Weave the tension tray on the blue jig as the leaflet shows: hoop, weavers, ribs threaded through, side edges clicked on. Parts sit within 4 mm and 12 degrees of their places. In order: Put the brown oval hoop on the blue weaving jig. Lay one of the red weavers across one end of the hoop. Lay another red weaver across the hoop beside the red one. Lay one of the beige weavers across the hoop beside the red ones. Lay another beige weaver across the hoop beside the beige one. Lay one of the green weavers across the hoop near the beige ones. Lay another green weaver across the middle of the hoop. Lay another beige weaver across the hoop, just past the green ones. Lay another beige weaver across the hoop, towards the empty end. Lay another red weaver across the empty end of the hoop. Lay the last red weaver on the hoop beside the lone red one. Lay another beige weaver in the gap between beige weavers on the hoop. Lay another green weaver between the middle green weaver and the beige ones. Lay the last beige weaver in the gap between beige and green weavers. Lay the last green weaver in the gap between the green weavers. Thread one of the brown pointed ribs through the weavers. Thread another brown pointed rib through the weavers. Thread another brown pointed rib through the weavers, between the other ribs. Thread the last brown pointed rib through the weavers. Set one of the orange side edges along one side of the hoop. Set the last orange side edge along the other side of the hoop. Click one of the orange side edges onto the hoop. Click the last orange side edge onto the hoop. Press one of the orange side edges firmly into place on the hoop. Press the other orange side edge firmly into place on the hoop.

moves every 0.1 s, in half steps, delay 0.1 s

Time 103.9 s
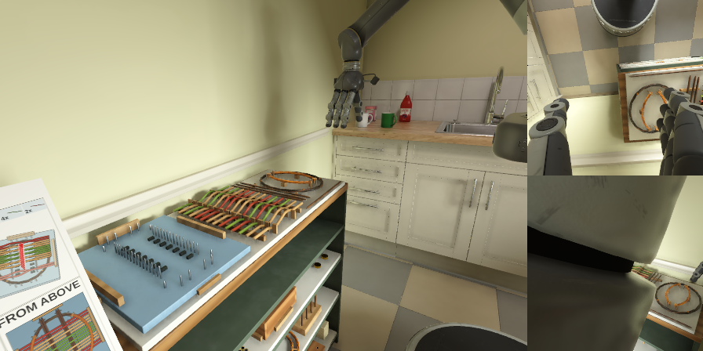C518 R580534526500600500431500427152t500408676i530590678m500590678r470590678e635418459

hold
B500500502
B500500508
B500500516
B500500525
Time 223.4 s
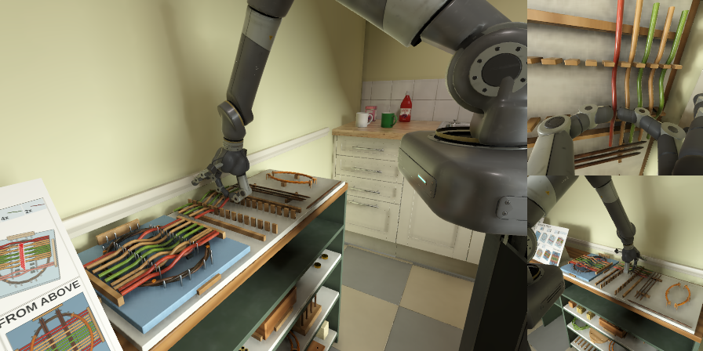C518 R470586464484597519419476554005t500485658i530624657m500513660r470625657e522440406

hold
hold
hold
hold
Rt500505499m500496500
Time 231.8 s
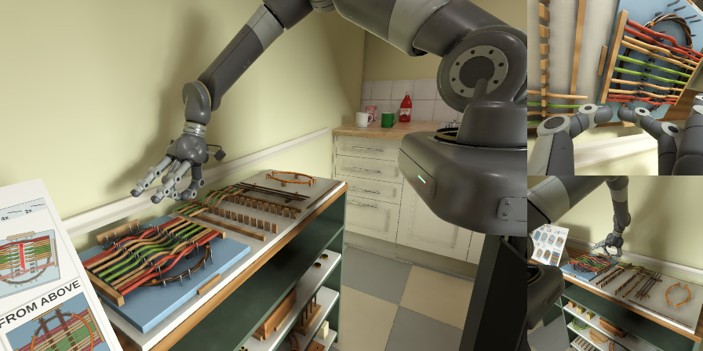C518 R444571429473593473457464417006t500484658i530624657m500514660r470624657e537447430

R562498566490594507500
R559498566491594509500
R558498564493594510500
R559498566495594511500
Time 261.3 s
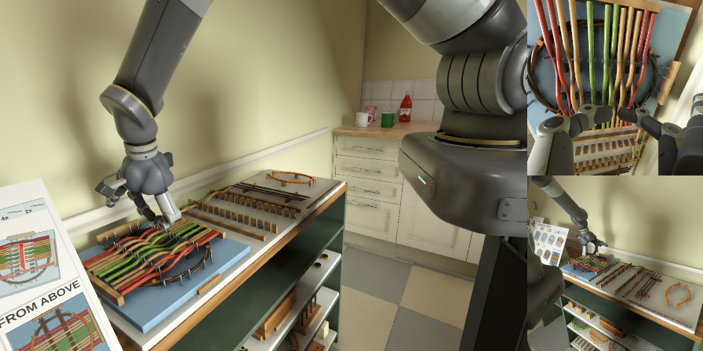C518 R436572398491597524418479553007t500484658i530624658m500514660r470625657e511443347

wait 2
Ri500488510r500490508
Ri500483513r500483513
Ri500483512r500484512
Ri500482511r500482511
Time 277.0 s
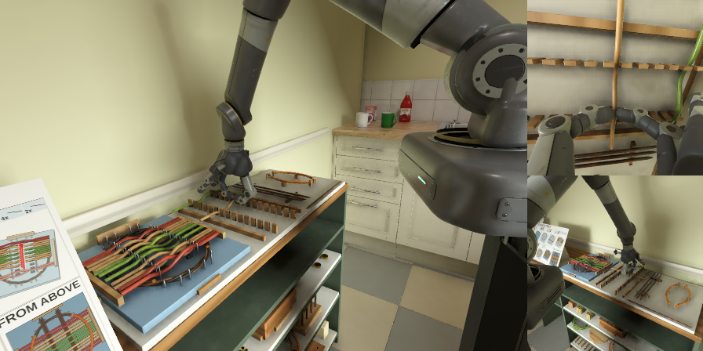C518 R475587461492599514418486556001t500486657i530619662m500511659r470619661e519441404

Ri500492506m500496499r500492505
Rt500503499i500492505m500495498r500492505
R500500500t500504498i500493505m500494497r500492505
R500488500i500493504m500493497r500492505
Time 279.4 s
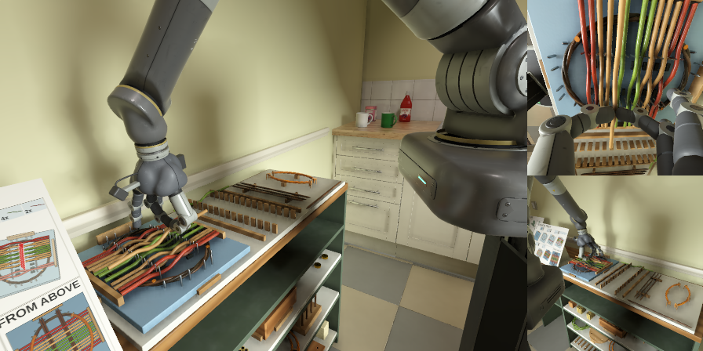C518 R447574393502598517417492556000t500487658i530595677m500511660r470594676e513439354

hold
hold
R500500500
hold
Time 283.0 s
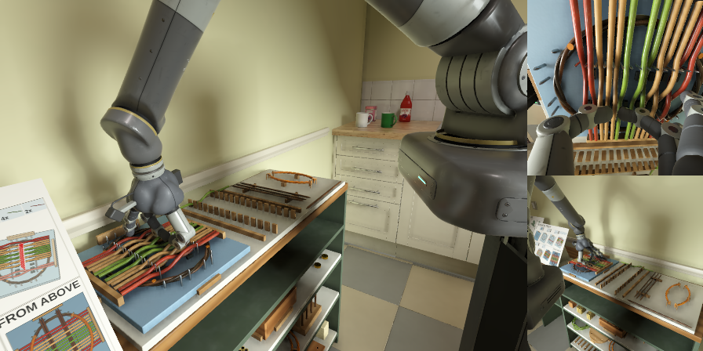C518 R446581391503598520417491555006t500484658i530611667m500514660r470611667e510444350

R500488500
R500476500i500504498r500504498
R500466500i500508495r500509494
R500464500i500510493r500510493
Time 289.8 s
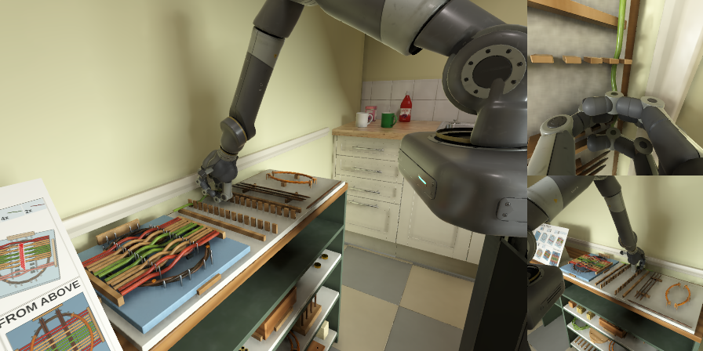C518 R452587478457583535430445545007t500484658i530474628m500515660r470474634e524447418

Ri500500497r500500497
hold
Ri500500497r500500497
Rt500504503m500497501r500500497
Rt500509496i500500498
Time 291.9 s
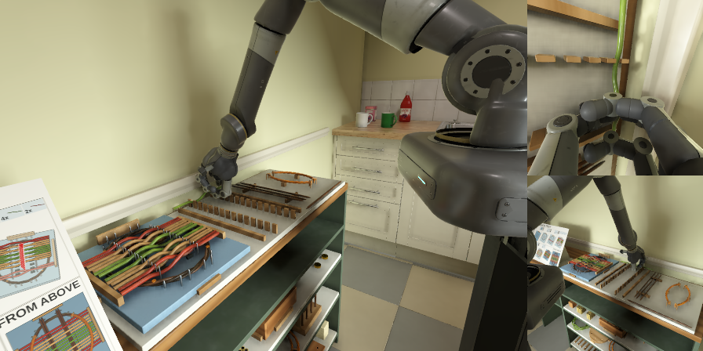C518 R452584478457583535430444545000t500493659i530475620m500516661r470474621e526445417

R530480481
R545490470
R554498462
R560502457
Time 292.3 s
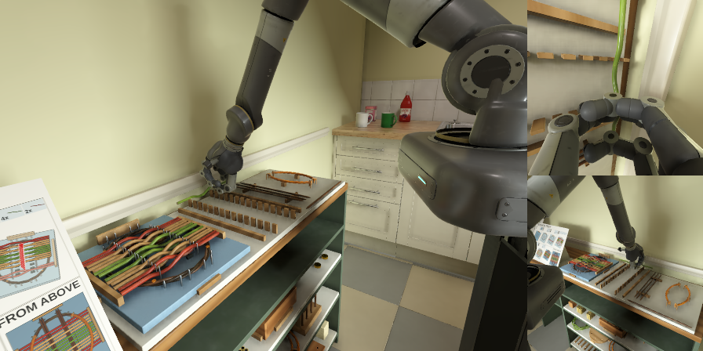C518 R457579475456583535430444545001t500491660i530475620m500516661r470474621e530438415

R563502457
R558502461
R549504465
R531516478
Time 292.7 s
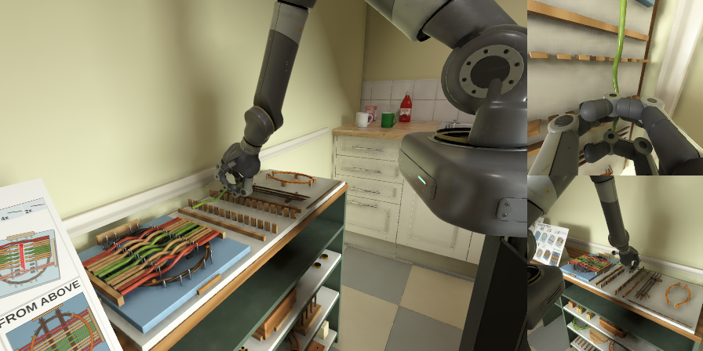C518 R472579464456583535430444545001t500492660i530475619m500516661r470474621e535433413

R513524491
R503518498
hold
hold
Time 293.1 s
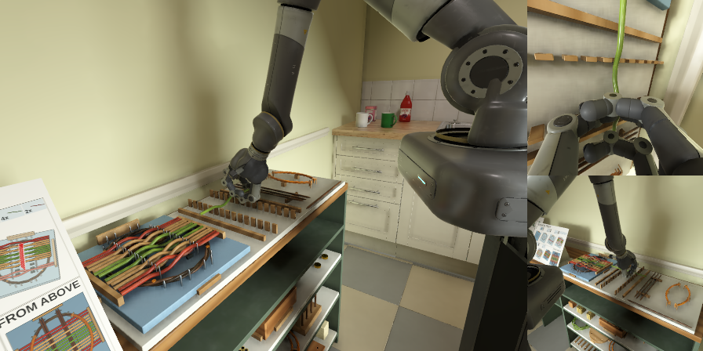C518 R476583461456583535430444545000t500493659i530475619m500516661r470474621e534433414

hold
R500504500497502495500
R502508499494504492500
R502512499495502493500
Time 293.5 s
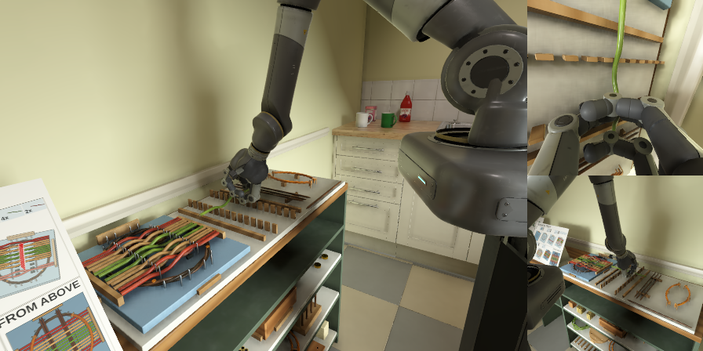C518 R476583461458584534430446546001t500491660i530475619m500516661r470474621e534433413

R502516499
R501514502
R501510502
R498506501
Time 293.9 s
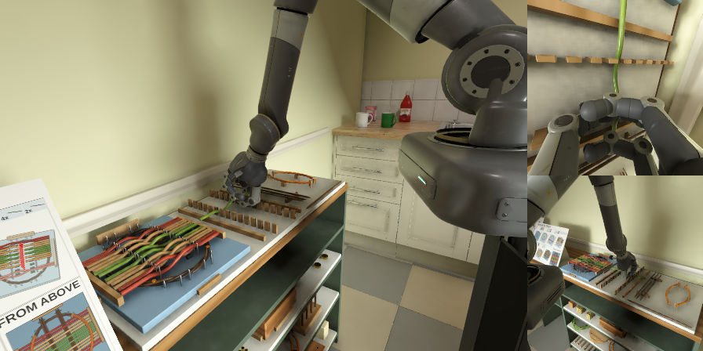C518 R476586461461586533428449547001t500492660i530475619m500516661r470474621e532435414

hold
hold
hold
Rt500494501m500499500r500501498
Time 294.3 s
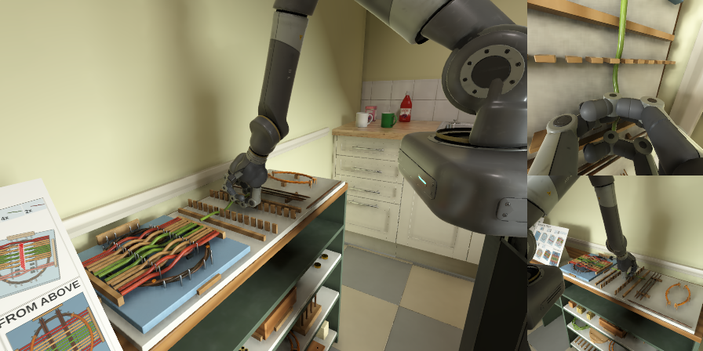C518 R477587461461586533429449548000t500493659i530475619m500516661r470474621e532436414

hold
Rt500496500m500500501
Rt500496500
Rt500496500
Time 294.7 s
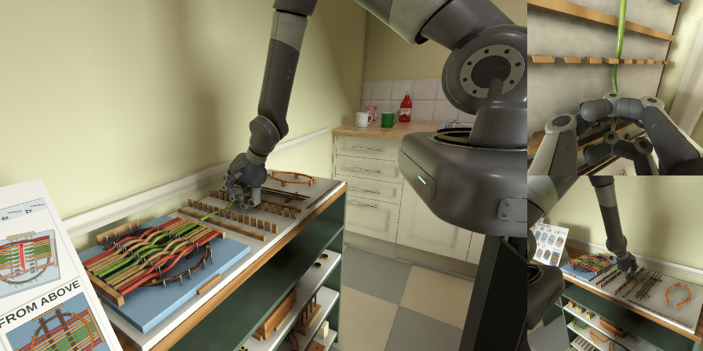C518 R476587461460586533428449547005t500487660i530475619m500516661r470475619e532436414

Rt500496500
Rt500496500
Rt500497500
hold
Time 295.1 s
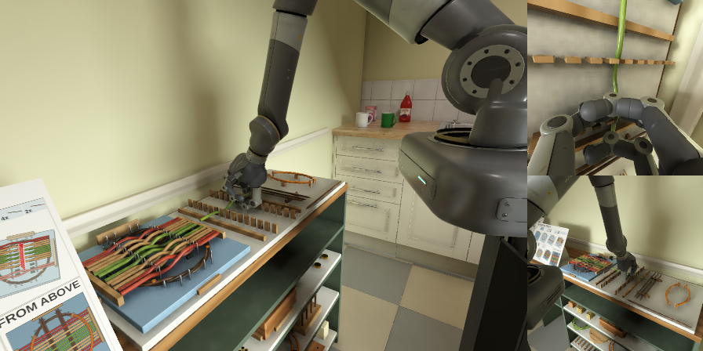C518 R476587461461586533428449547009t500483660i530475619m500516662r470475619e532436414

Rt500499501
Rt500499501
Rt500499501
R502498499t500499501
R505490497t500499502
R507482495499500498500t500500501
R502476499494500492500t500500499
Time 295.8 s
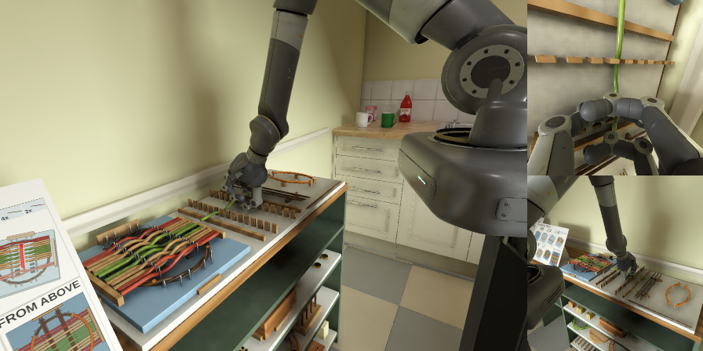C518 R477586461461586533428449547012t500481661i530475619m500516662r470475619e532435414

R497474500489500481500t500499499
R491474501485500476500t500499499
R488474501484502474500t500500499
R491476504483502473500t500501499
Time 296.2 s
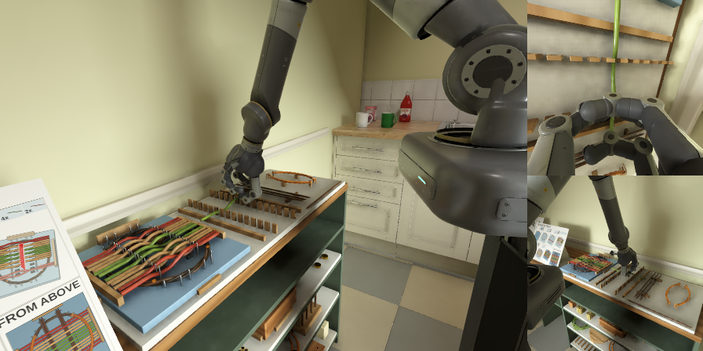C518 R477581460471592527423461551012t500480661i530475619m500516662r470475619e533431410

R490478503483502473500
R491482501486502478500
R493486500491500484500t500500501
R498490501496500491500
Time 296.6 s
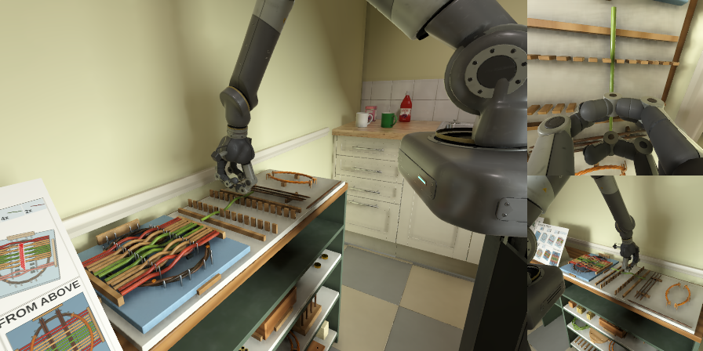C518 R475576460489598516419482555011t500481660i530475619m500516662r470475619e530433407

Rt500499501
Rt500499502
hold
Rt500503496i500512528m500498498r500512528
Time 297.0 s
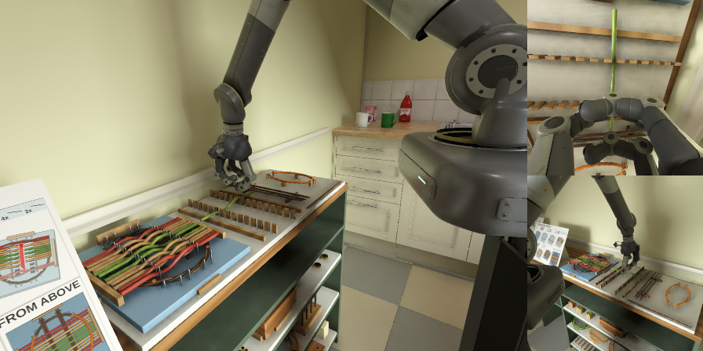C518 R475575461493599514418486556012t500480661i530475619m500516662r470475619e529433407

Ri500573562r500572563
Rt500501496i500647533r500646533
Rt500498499i500635504r500635504
Rt500499500
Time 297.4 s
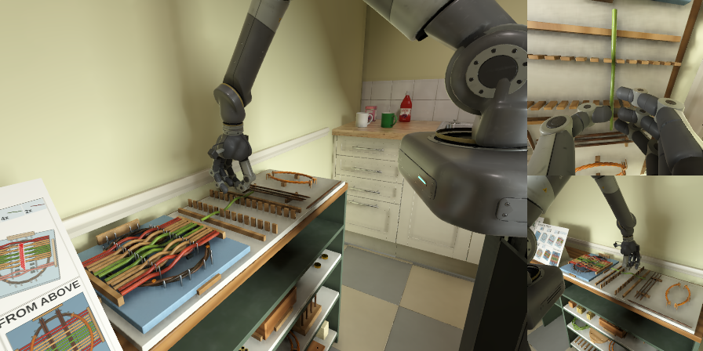C518 R475575461493599514418486556008t500483658i530542683m500514660r470541682e529433407

R500500500t500498498m500498500
Rt500504495m500499500
Rt500504496
Rt500501501
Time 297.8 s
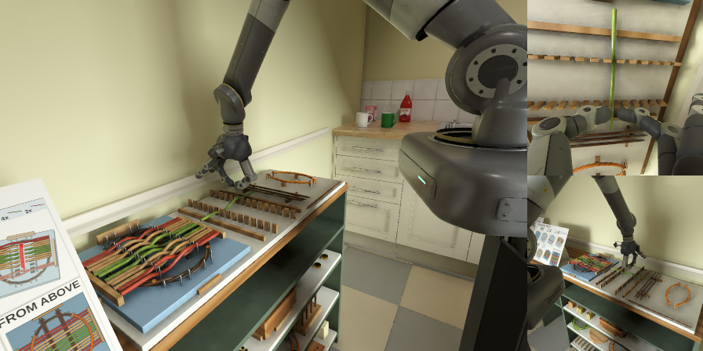C518 R475575461493599514418486556007t500483657i530624658m500513660r470624658e529433407

Rt500500502
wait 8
R500502500
R500514500
R500528500
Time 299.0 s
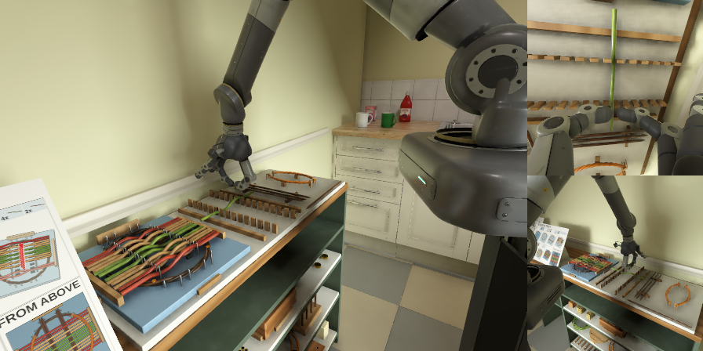C518 R475575461493599514418486556006t500484658i530624657m500513660r470624657e529433407

R499538498
R497540500
R500538500
R500530500
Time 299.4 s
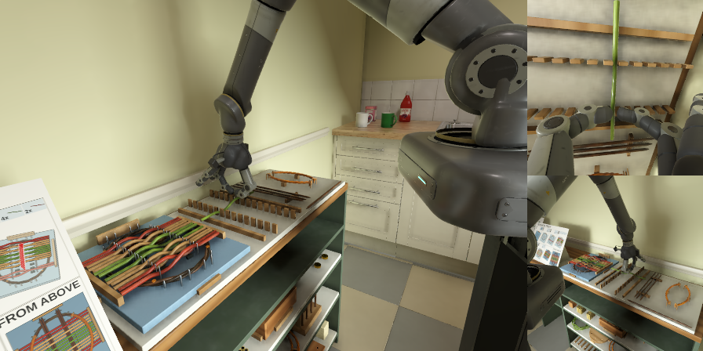C518 R475583460493599514418487556006t500484658i530624657m500513660r470624657e526438409

R502518499
hold
hold
hold
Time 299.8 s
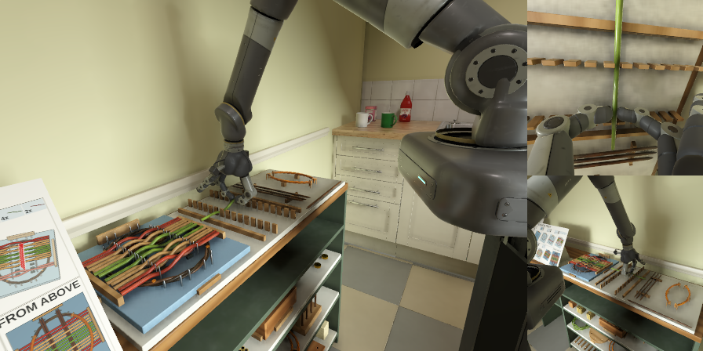C518 R475587460493599514418486556006t500484658i530624657m500513660r470624657e524440410

hold
Rt500505500m500495500
hold
Rt500500499m500499500
Rt500501498i500499501m500497497r500499500
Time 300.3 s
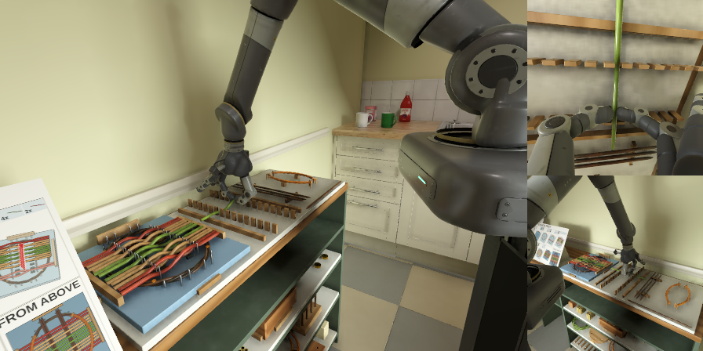C518 R475587460493599514418486556003t500486658i530624657m500512661r470624657e524440410

Rt500503497i500496504m500493495r500496504
Rt500505497i500491507m500492495r500493506
Rt500504498i500491507m500494497r500492506
Rt500502499i500492506m500497499r500492506
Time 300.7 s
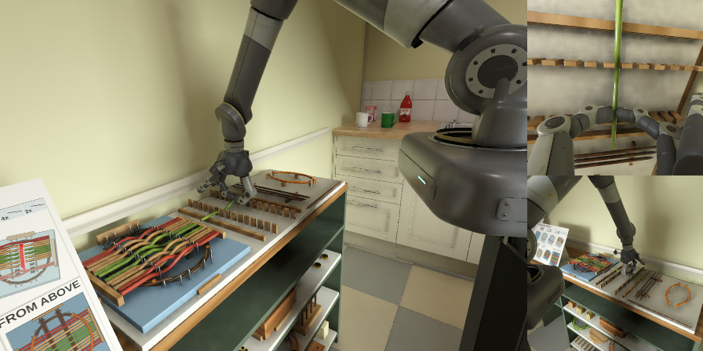C518 R475587460493599514418486556001t500486657i530620661m500511659r470621660e524440410

Ri500492505r500493505
Ri500494504m500496498r500493505
R500496500i500495503
R500484500t500502499i500496502
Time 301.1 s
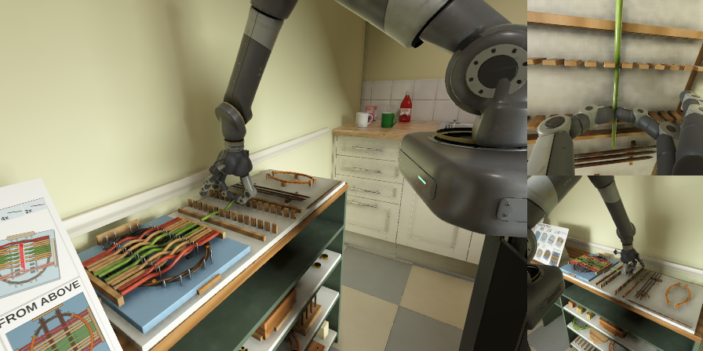C518 R475587460493599514418486556001t500486657i530610668m500511659r470611668e524440410

R500466500
R500450500t500504499i500496502m500494498r500497501
R495444489i500496503m500494497r500497502
R485444472t500505498i500494503m500493496r500495503
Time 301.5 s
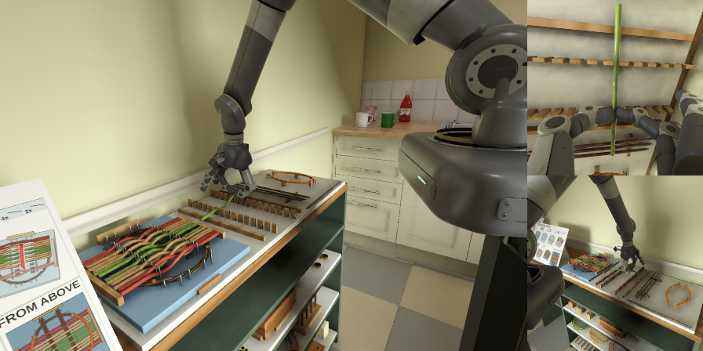C518 R475580460493599514418486556001t500486657i530605670m500510659r470607670e527436408

R472456447500500497500i500493504m500492495r500493504
R462476424t500505497i500494503r500495503
R456494411502500496500i500496502r500496502
R454500408501500494500
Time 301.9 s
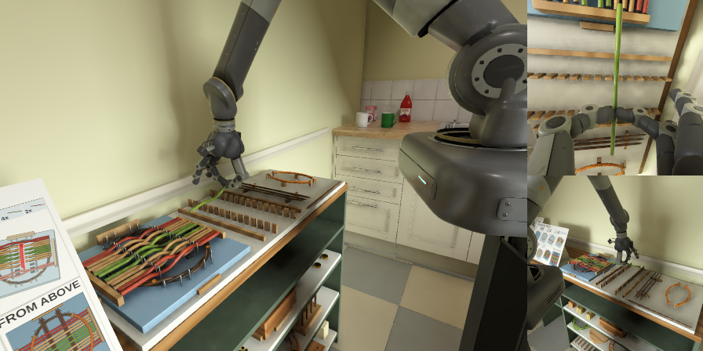C518 R470571452493599514418486556001t500486658i530599674m500510660r470601673e527430398

R451500405501500494500i500498501r500498501
R451500405i500498501r500497501
R453502403502500496500
R453502403
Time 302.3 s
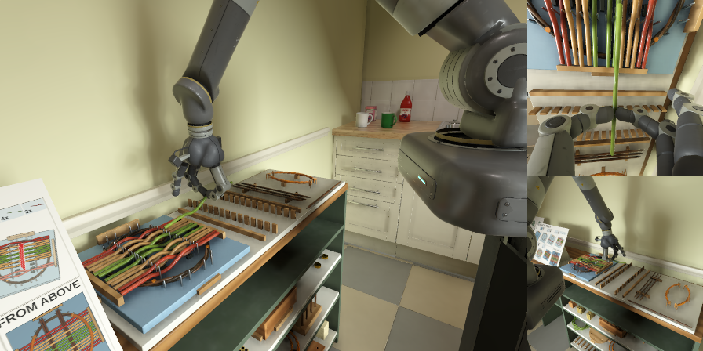C518 R459571429497599515418489556001t500486658i530596676m500510660r470598675e521431385

R451502405500500497500r500498501
R452500406500500497500
R457506415502500496500
R463512428
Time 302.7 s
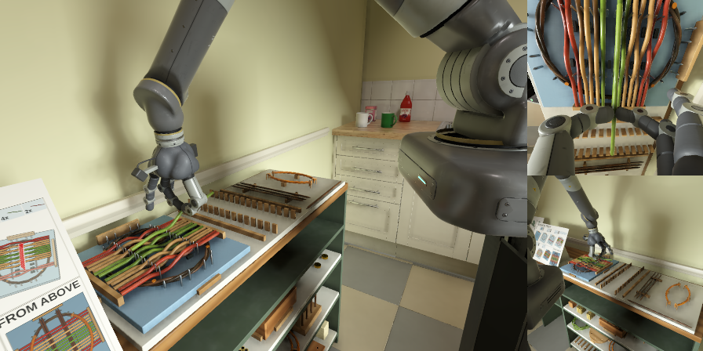C518 R449571410499599516418490556001t500486658i530595676m500510660r470595676e516434372

R475520451499500498500
R488526477
R498526494
R499512498
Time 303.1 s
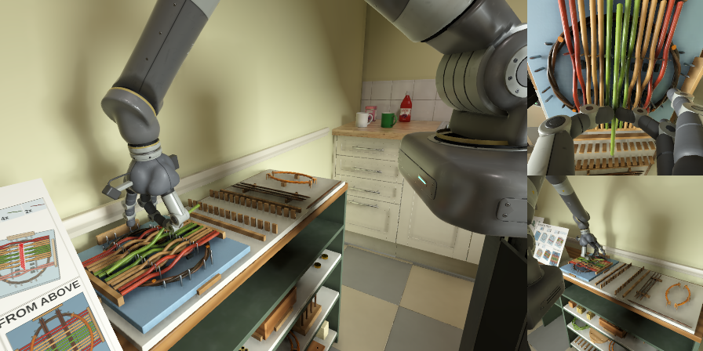C518 R443575396501599517418492556001t500486658i530595676m500510660r470595677e511440366

hold
hold
hold
hold
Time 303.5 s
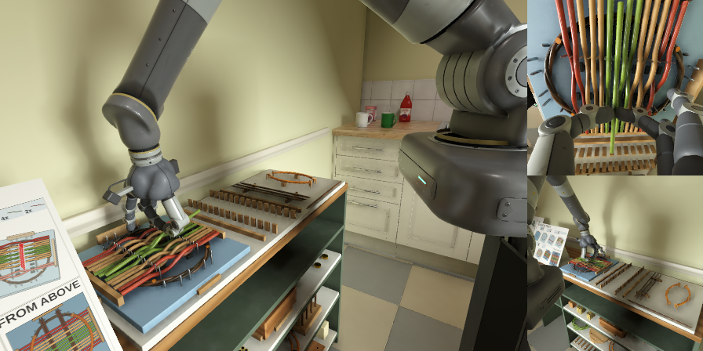C518 R442577396501599517417492556001t500486658i530595676m500510660r470595677e511440366

Ri500506497m500492496r500506497
hold
Ri500506497r500506497
Ri500506497r500506497
Ri500506497r500506497
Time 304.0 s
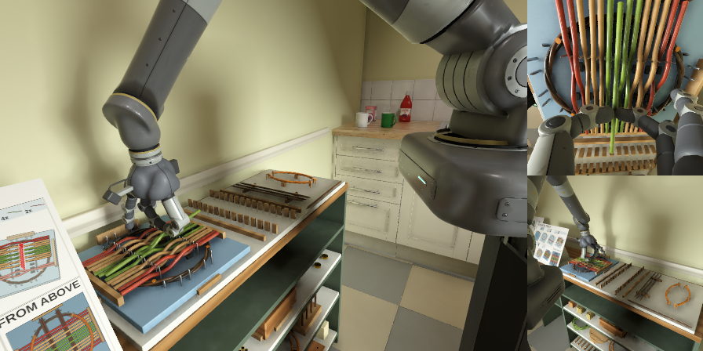C518 R442577396501599516417492556001t500486658i530600674m500510660r470599674e511440366

Ri500506497r500506497
Ri500506496r500506496
Ri500506496r500506496
hold
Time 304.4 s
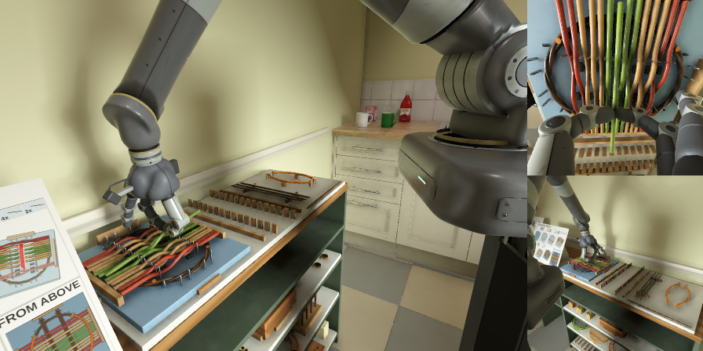C518 R442577396501599516417492556001t500486658i530607670m500510660r470607670e511440366

hold
R500510500503500498500
R500520500507502495500
R498522497
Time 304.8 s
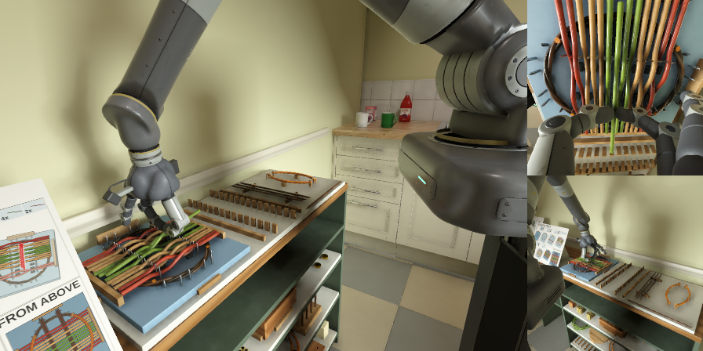C518 R442578396502598517417492556001t500486658i530611667m500510660r470611668e510441365

R497516495503500498500
R497508495
R495502493
R497500495
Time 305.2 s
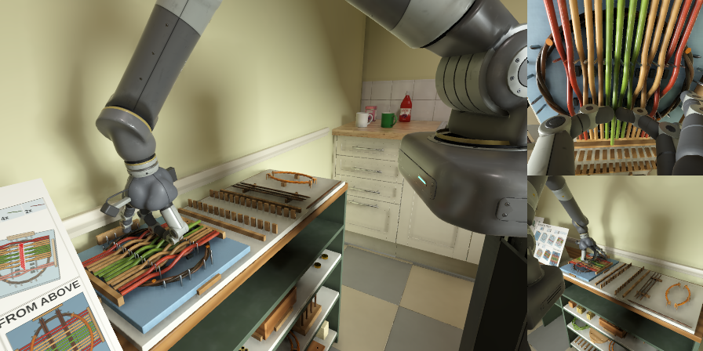C518 R442581395504598520418492556001t500486658i530611667m500510660r470611668e508445363

hold
hold
Rt500504498i500504497m500494497r500504497
Rt500501499i500501499m500498499r500501499
Rt500499500i500499501m500501500r500499501
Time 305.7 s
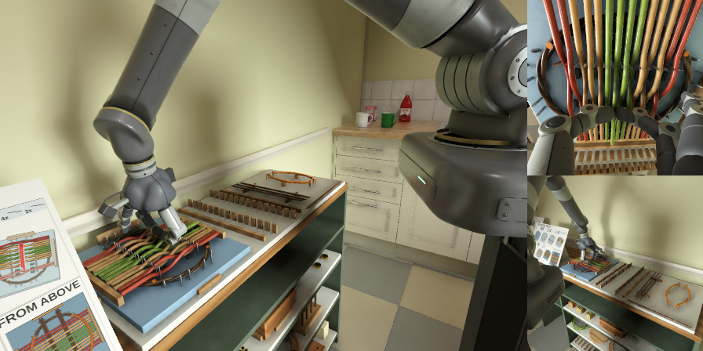C518 R441581395504598520418492556001t500486658i530613666m500510660r470613666e508445363

Rt500498500m500502500
Rt500498500
Rt500499500i500505497m500502500r500505496
Ri500509493r500509493
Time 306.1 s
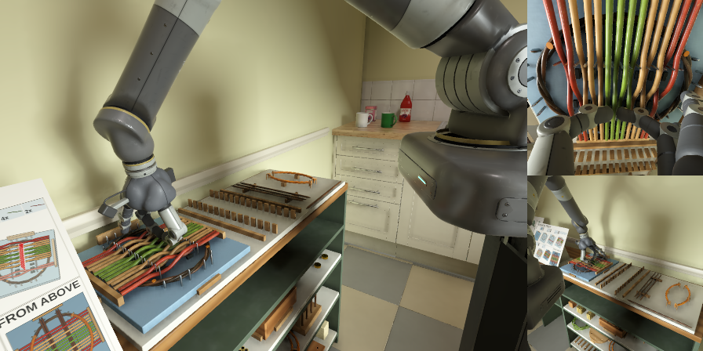C518 R441581395504598520418492556004t500485658i530612667m500512660r470611668e508445363

Ri500509492m500501500r500510492
R500498500i500505496r500508494
R500488500i500507494r500505496
R500476500500498500500
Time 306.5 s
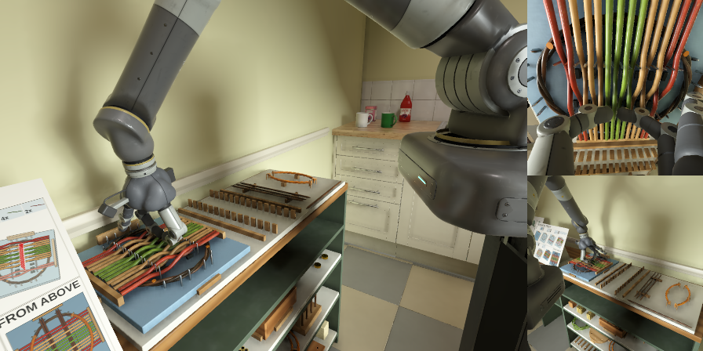C518 R441581395504598520418492556005t500485658i530618663m500513660r470621660e508445363

R497466502498486501500r500501499
R491464504496472501500i500503497r500501499
R484474509494460499500
R482482513494452499500i500503497
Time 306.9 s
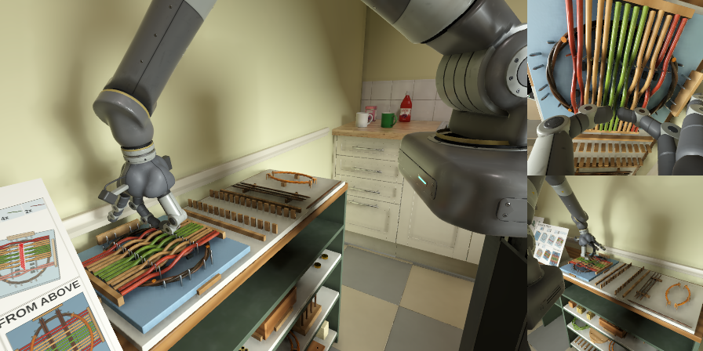C518 R440574395500598518410492543005t500485658i530622659m500513660r470624657e511440365

R479486512493446500500
R479486512492442499500
R476486515490430497500
R470486517491420494500
